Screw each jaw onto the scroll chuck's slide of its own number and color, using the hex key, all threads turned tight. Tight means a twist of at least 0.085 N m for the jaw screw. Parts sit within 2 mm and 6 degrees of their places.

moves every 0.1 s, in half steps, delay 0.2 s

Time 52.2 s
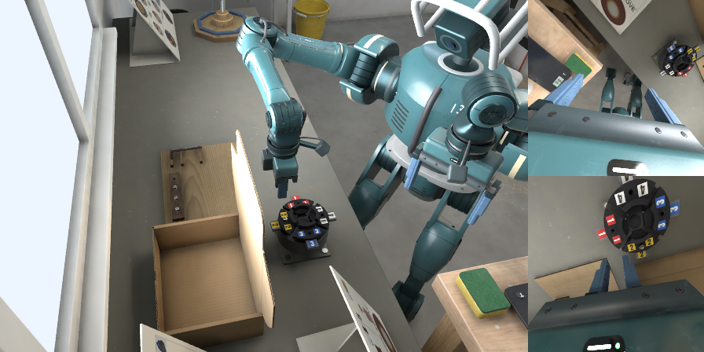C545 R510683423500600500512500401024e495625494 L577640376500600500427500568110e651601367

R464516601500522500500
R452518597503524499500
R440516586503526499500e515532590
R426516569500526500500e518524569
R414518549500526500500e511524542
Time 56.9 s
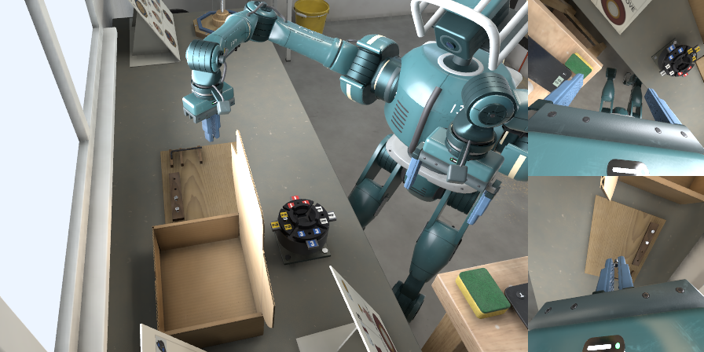C545 R471665448499600500425499434009e495624518 L577640376500600500427500568110e651601367

R605490450501522498500
R597504439501522498500e508468447
R588518429500522500500e508470434
R578528419498520499500e510476423
R569538414498520499500
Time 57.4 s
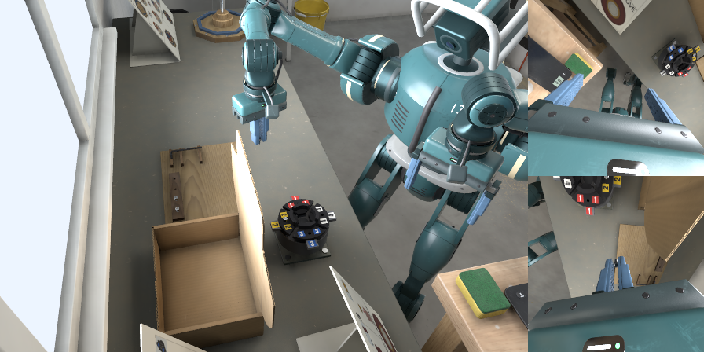C545 R497660439500600500414500449009e497617511 L577640376500600500427500568110e651601367

R562546411498520499500
R557550408498518499500
R549554408498516499500
R546556411498516499500
R535556426498514499500e525514420
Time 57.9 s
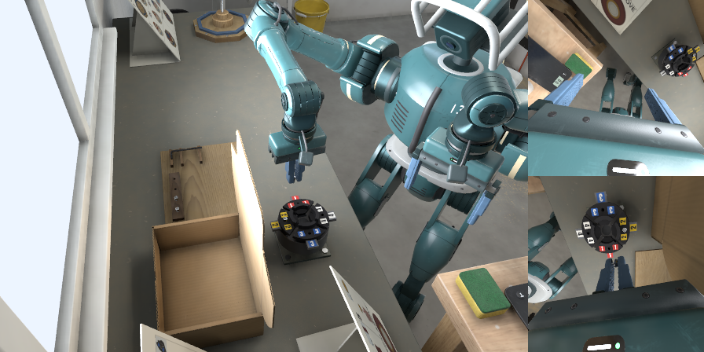C545 R517669417500600500406500467009e501613487 L577640376500600500427500568110e651601367

R522552451500508500500
R511548472498504499500
R504542488
R501530498
R500512500
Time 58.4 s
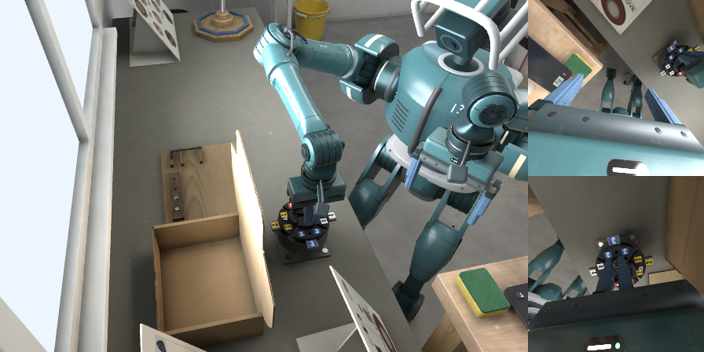C545 R527685398500600501402500478009e506618469 L577640376500600500427500568110e651600367

hold
hold
R498502499
R498506499
R498510499
R500512500
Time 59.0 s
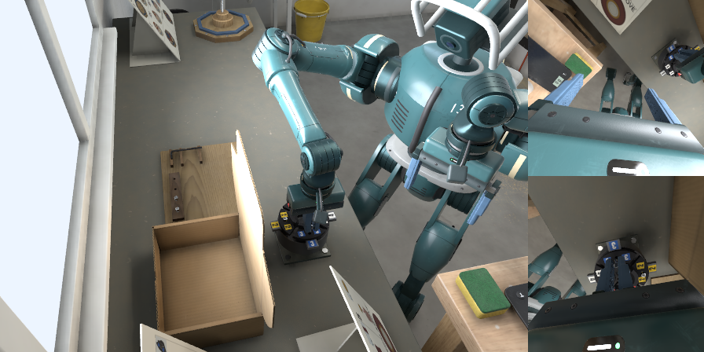C545 R527689397501600500402500478009e505619468 L577640376500600500427500568110e651601367

R500512500
R500510500
R500510500
R500510500
R500508500
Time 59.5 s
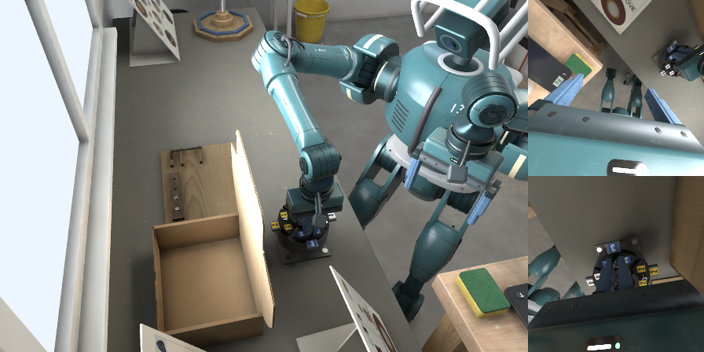C545 R527692397501600500402501478009e505621468 L577640376500600500427500568110e651601367

R498504499
hold
hold
R498502499501500503515
hold
R500500500500500500500
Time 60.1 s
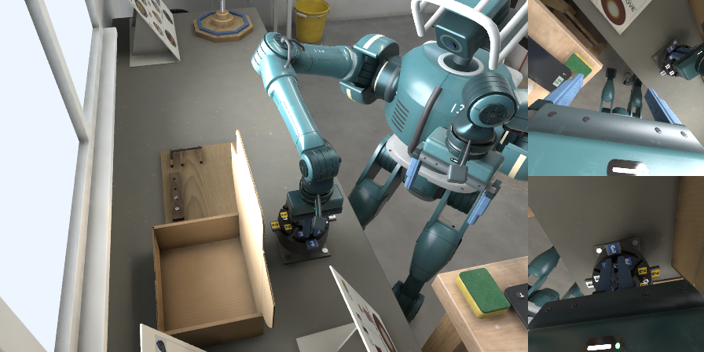C545 R527693397501600500402501478009e505622468 L577640376500600500427500568110e651600367

hold
R500490500
R500476500
R497452510
R490428527
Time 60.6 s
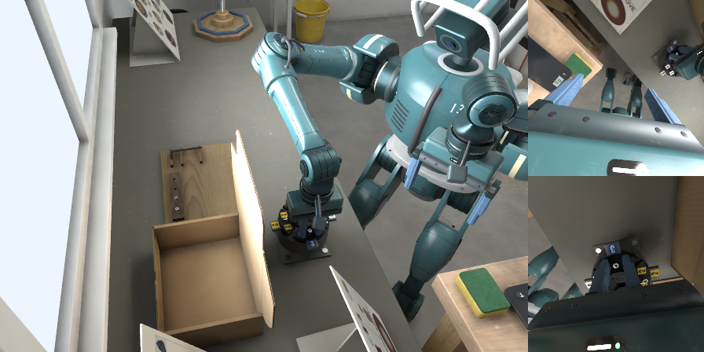C545 R526693397500600500402500478024e505621467 L577640376500600500427500568110e651601367

R482420550
R473426574e485464583
R467436591
R462444595
R456448594
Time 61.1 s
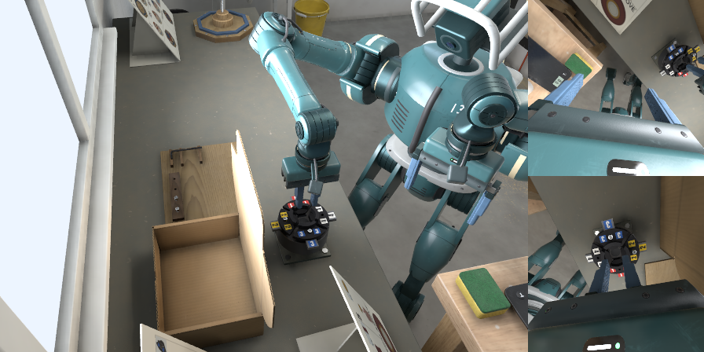C545 R523675408500600500402500478024e503613480 L577640376500600500427500568110e651601367

R449454595
R440462590e493510594
R428470586e495518588
R418488576e494528574
R406508561e493534555
